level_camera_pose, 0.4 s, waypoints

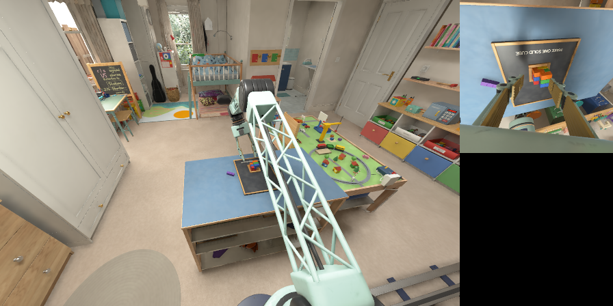R 139 710 875, 31 85 -42, 95 -30 9, 73. Camera 816, 0 62 79, 100 0 0
R535678469531585458595470509073

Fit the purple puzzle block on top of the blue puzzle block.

R518677456541591498590459487073
